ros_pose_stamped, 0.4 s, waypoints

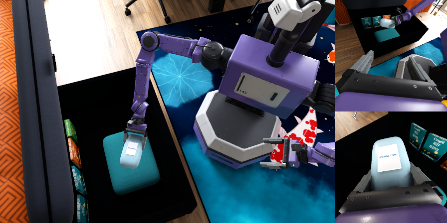R 481 -454 336, 79 22 -57, 26 -96 0, 88. L 350 113 620, 14 -81 -57, -99 -17 0, 94. Camera 846 -102 1592, -44 -20 -88, -44 90 2
right_pose: {position: {x: 0.4814, y: -0.4535, z: 0.3358}, orientation: {x: -0.879, y: -0.118, z: -0.457, w: 0.063}}
right_gripper: {position: 0.0881}
left_pose: {position: {x: 0.3503, y: 0.1133, z: 0.6197}, orientation: {x: 0.679, y: -0.571, z: 0.353, w: 0.297}}
left_gripper: {position: 0.0940}

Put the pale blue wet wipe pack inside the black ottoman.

right_pose: {position: {x: 0.4874, y: -0.4795, z: 0.2288}, orientation: {x: -0.876, y: -0.137, z: -0.457, w: 0.072}}
right_gripper: {position: 0.0780}
left_pose: {position: {x: 0.3501, y: 0.1135, z: 0.6197}, orientation: {x: 0.679, y: -0.571, z: 0.353, w: 0.298}}
